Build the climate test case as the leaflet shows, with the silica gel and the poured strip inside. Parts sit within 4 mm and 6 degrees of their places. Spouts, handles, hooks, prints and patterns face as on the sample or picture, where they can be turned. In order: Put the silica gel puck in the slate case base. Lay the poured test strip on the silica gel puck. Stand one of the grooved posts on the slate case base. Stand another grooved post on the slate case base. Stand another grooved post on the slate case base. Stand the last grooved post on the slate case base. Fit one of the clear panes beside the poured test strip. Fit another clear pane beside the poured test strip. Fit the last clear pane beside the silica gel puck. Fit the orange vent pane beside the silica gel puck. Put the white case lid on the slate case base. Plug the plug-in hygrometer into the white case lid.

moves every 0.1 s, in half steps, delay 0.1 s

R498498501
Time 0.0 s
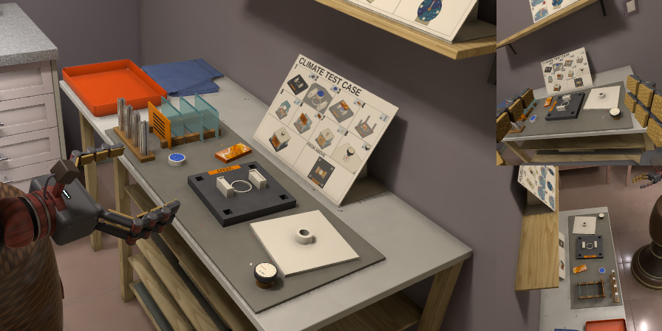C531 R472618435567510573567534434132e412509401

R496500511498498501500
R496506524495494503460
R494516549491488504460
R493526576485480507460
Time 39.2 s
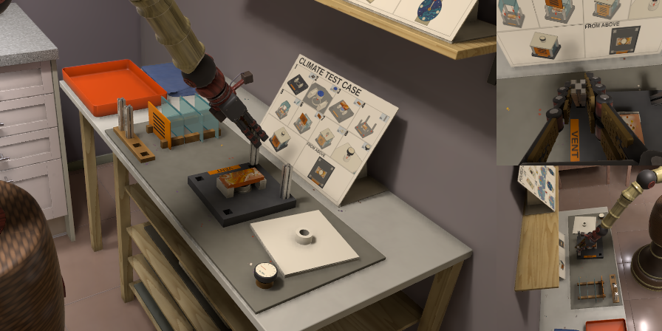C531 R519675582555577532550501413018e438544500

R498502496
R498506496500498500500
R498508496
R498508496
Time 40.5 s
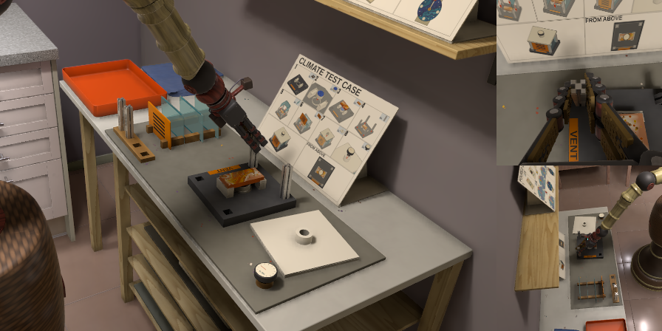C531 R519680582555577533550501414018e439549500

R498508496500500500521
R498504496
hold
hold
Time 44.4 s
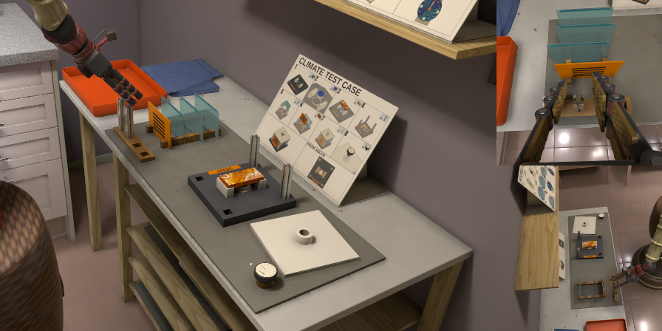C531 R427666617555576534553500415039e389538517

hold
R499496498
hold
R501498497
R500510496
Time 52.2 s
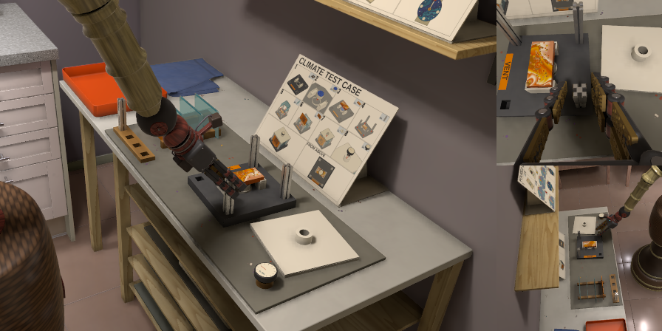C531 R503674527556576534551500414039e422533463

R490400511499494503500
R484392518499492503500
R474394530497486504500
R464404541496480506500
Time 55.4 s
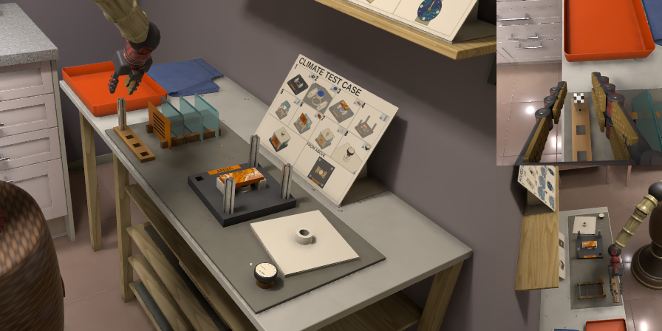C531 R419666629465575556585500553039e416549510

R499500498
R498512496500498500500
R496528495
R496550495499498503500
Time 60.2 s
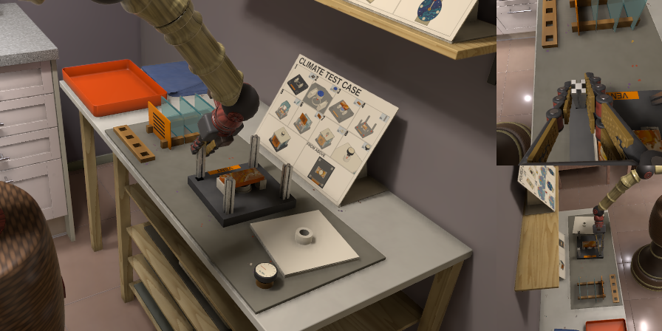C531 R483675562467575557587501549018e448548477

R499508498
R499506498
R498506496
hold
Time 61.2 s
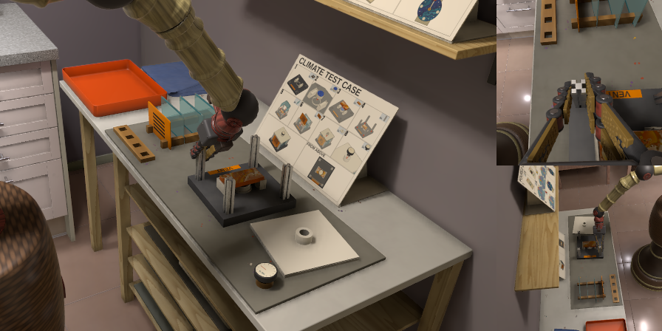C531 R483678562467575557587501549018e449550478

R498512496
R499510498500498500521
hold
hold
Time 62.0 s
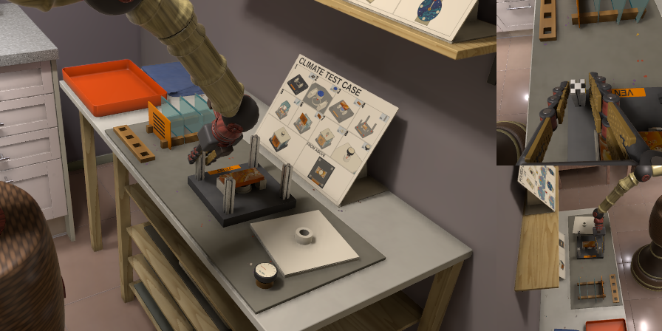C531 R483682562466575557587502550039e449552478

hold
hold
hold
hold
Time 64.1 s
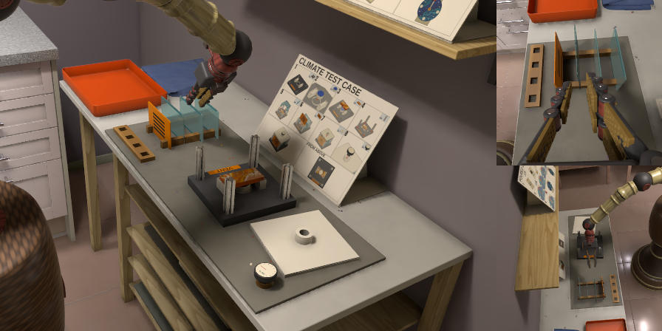C531 R476661609464575556585503552023e444552498

R482518603
R481518597503500501500
R484520580
R491522561
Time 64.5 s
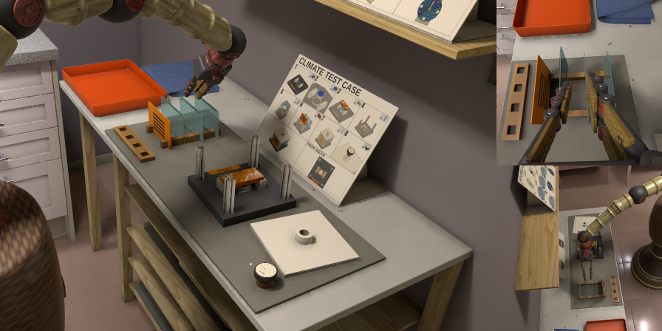C531 R472666633463575555584503554023e444569514

R495522536
R498518514504500498500
R498508501
R498500496
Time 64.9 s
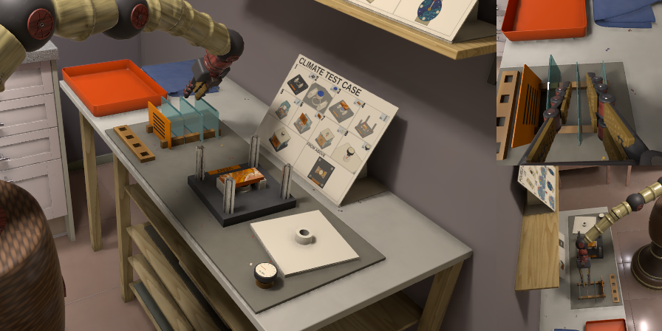C531 R471671638463574556584502554023e444576517

hold
hold
R497508493
R494520492
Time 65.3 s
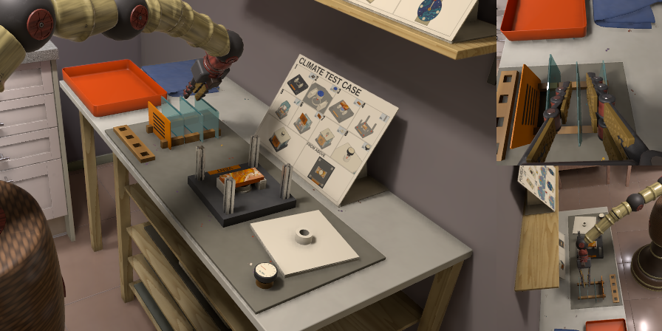C531 R471672638463574556584501554023e444576517

R494538492
R496550495
R498546496
R498530496500500500477
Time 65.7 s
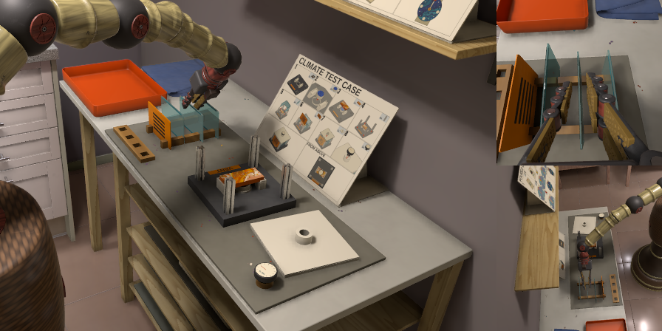C531 R470682637463574556584502554023e444583518

R498510496
R497500495
hold
hold
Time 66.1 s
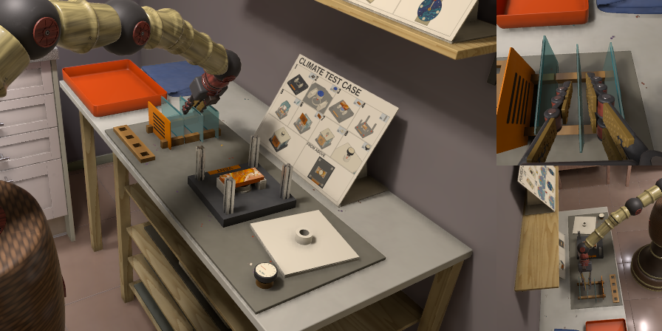C531 R470684637463574556584501554015e445584518

hold
hold
hold
hold
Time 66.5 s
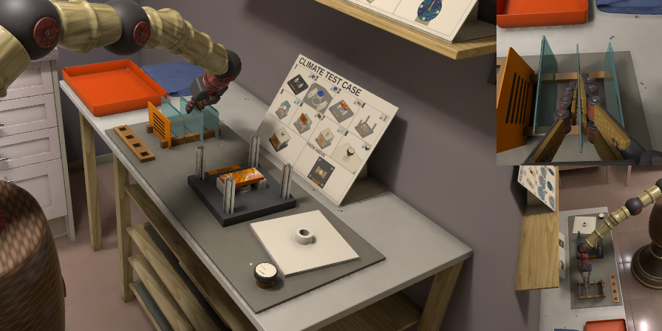C531 R470684638463574556584501554002e445584518

R496488495
R497478495
R497464495
R497450493
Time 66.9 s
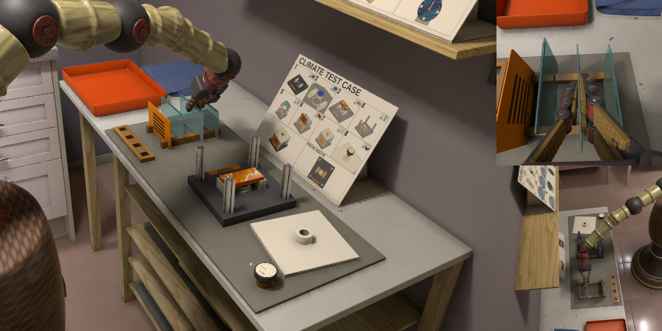C531 R470681638463574556584501554001e444581518

R502434486
R511422477
R529418462
R542426447501502502500
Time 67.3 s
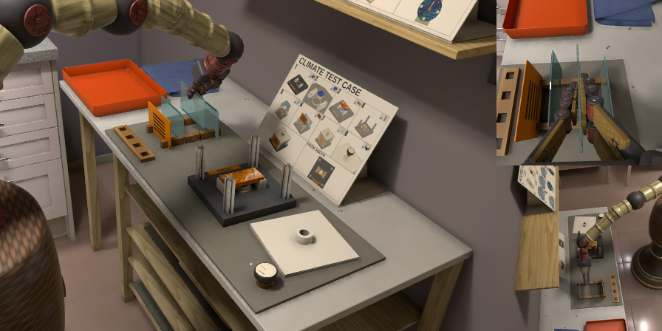C531 R473667633463574556584501554001e445570514

R553436433501502502500
R558448425
R562456420500500500500
R561464419
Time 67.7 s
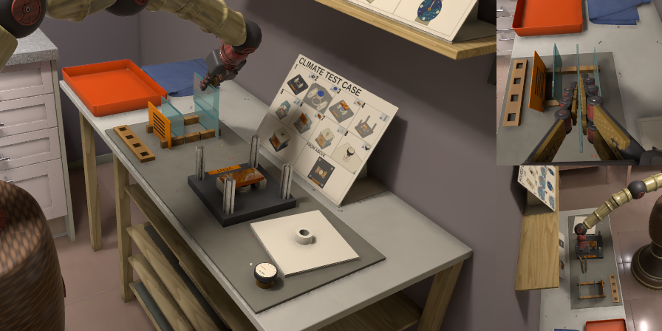C531 R485656619464573558585501552001e449559504

R563468418500502500500
R565472417
R566476414
R564480415498502501500
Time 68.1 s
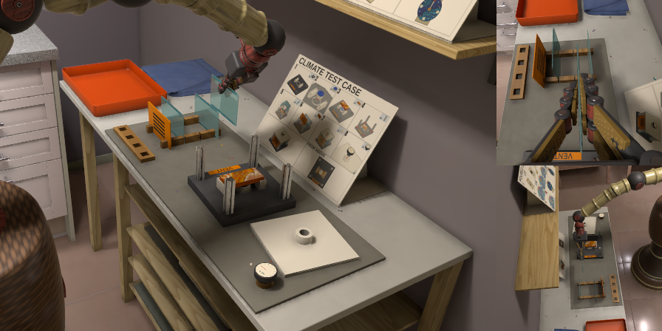C531 R499650602464573558586501551001e455553495

R564482415
R565482417
R567486416499500498500
R564490415
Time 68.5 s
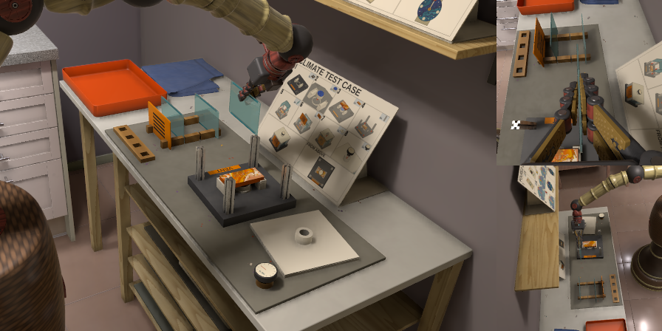C531 R511648587465573558586501551001e460551488

R561492419500502500500
R558496425
R549506435
R538512449
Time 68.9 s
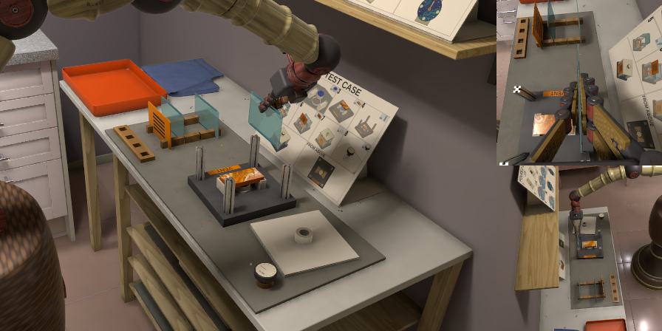C531 R526648569465573559587501550001e467551478

R521516468500502500500
R508514485
R501508493
hold
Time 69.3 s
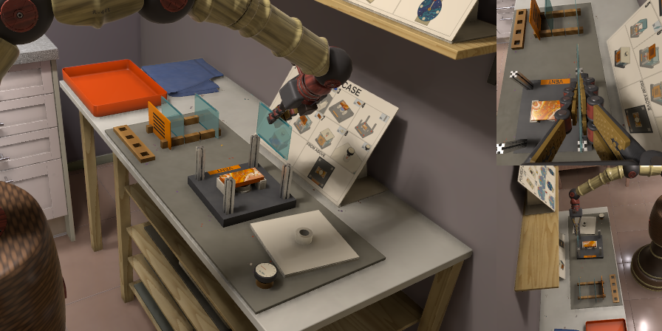C531 R529651565466573559587501549001e470553476

hold
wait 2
R498500496
R498506496
R498508496
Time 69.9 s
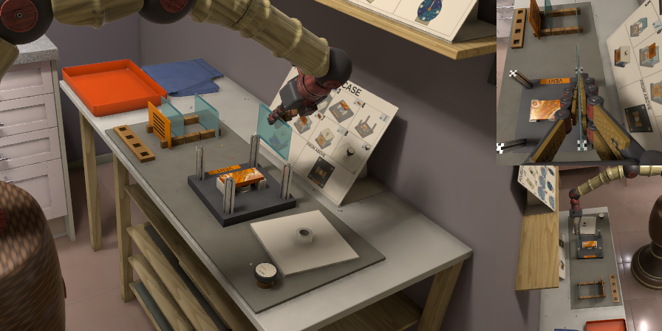C531 R529652565466573559587501549001e470554477

R499508498
R499506498
R498506496
R498502496
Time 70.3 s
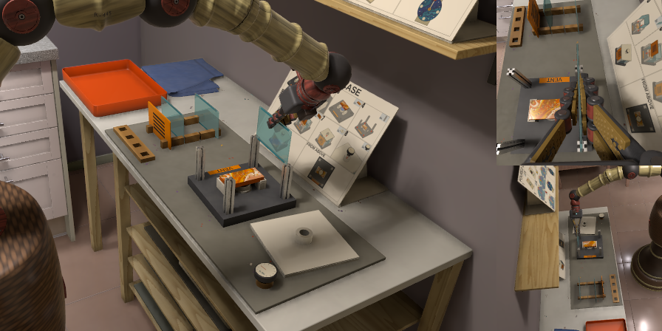C531 R529655565466573559587501549001e470555477

hold
hold
R498510496
R498528496
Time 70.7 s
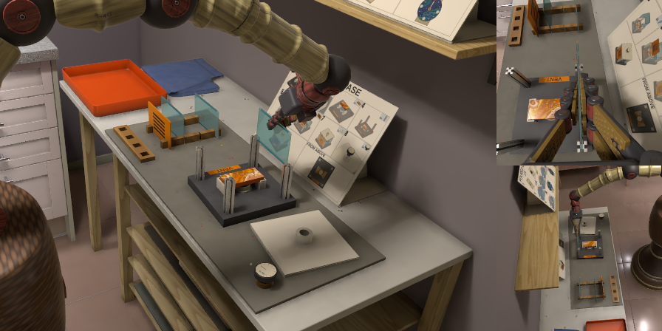C531 R529656565466573559587501549001e470556477

R498552496
R499564498
R498570496
R498564496
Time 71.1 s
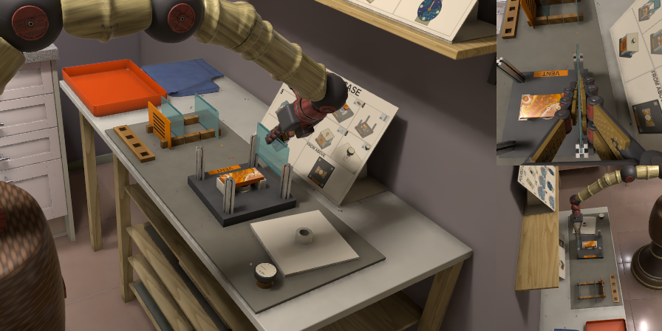C531 R529670565465573559587502549001e473564479

R498546496
R496528497502500499517
R498510496
hold
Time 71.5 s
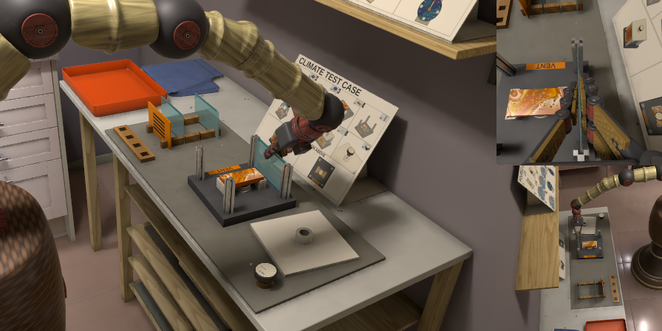C531 R529677565466573559587501549001e475569479

Re493536499
hold
Re496528500
Re498524501
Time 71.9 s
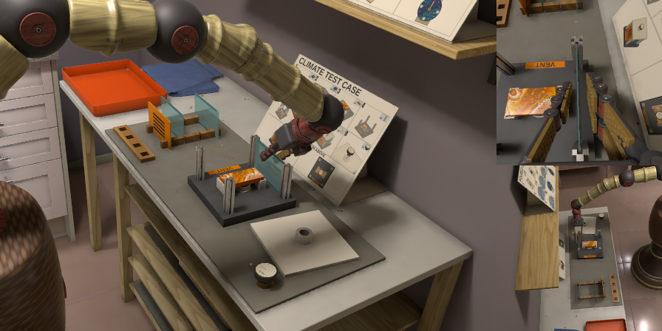C531 R529677565466573559587501549023e474571479

hold
R498496496500500500500
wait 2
R497480499
R496464502
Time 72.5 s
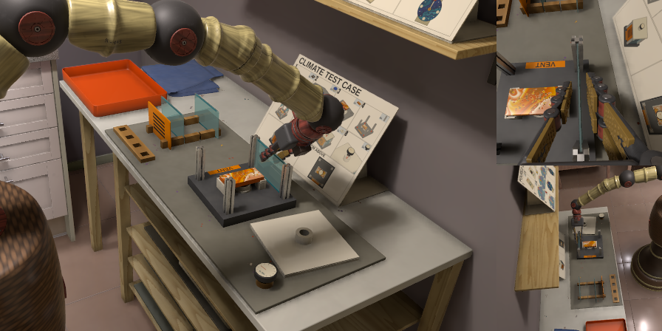C531 R529678564466573559587501549023e473571478

R492440511
R483428521
R473424541
R462434560500498500500
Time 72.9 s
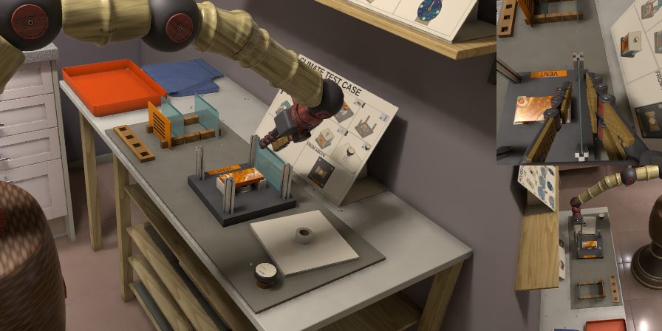C531 R527665568466573559587501549023e469562480

R453448575
R450460583500498500500
R447472586
R446480587501498502500
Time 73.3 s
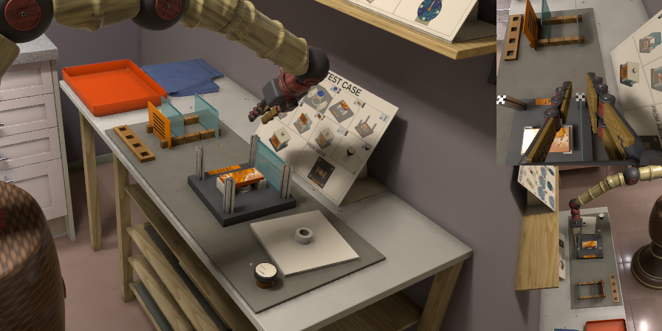C531 R517656585465574558587501550023e463559488

R444488588
R444494588502498499500
R444498588
R444500588
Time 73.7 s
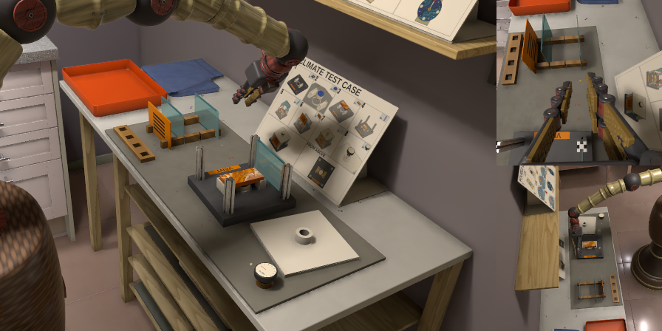C531 R505655605464574557586501552023e458562499

R446504587503500501500
R446508587503498501500
R446512587
R445516585
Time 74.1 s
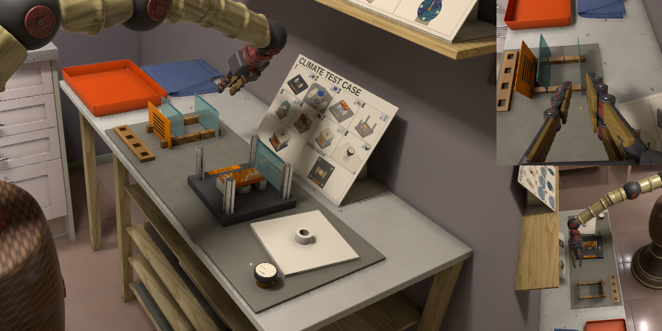C531 R494657624463573557585502553023e454571510

R449524579502500499500
R453532570
R465540552
R478542532503500501500
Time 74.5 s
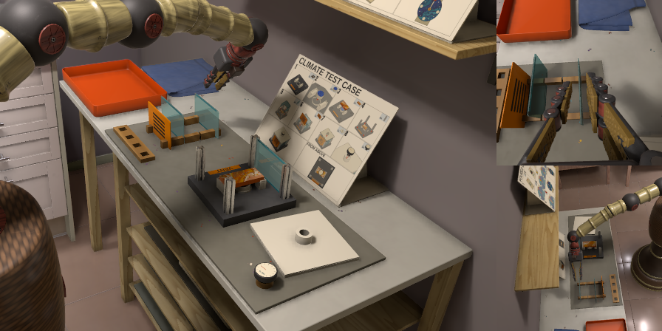C531 R484663642463574557585502553023e450585519

R488532512
R494522501
R496506495502500499500
R497500493
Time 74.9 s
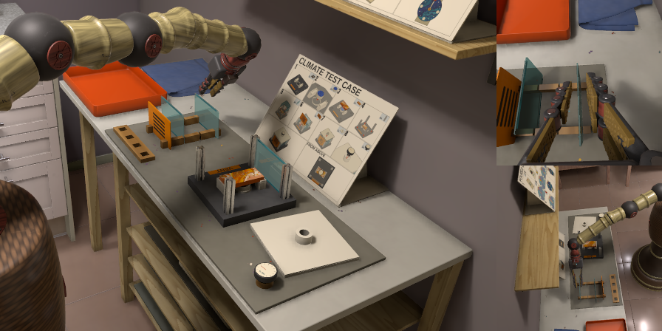C531 R482671645462573557584502553023e450592521

hold
hold
R495508494
R494520492
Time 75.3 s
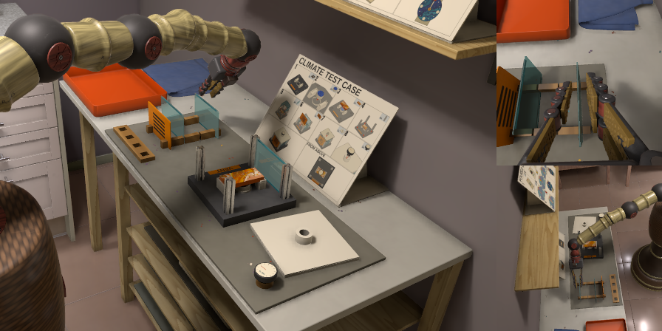C531 R482671645462573557584501554023e450592521

R494540492
R497548493
R497546493
R497528493500500500477
